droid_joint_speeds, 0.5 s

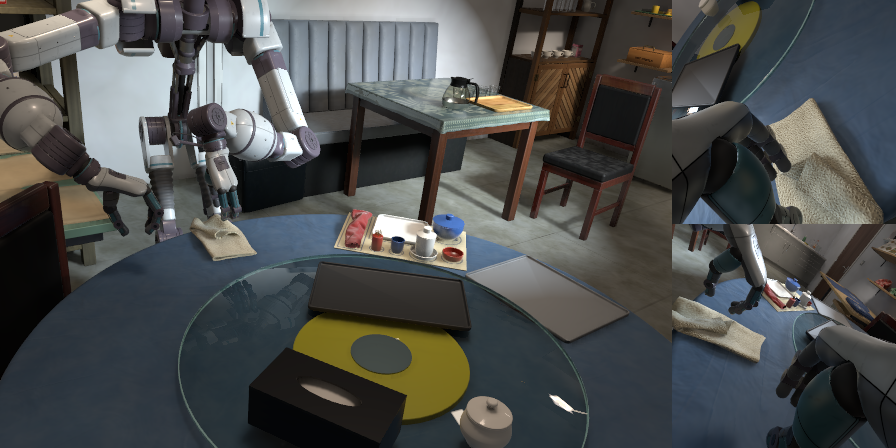R joints 95 60 -87 79 129 -59 -77, 742 -350 140, 3 14 -99, 20 97 14, 36, tips 21 30 153, 30 86 154, 6 86 154. L joints 60 11 -57 107 13 -114 61, 597 -83 87, -23 12 -97, -97 -13 21, 42, tips 21 -27 153, 30 -89 154, 6 -89 154. Torso joints 483. Base. Camera 2048 -608 794, -76 48 -43, 49 86 9

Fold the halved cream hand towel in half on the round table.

[0.00, 0.00, 0.00, 0.01, 0.00, 0.00, 0.00, 0.70, 0.000, 0.000, 0.000, 0.000, 0.000, 0.000, 0.000, 0.000, 0.000, 0.24, 0.00, -0.10, -0.35, 0.50, 0.05, 0.07, 0.65, 0.000, 0.000, 0.000, 0.000, 0.000, 0.000, 0.000, 0.000, 0.000, 0.000, 0.000, 0.000, 0.000]
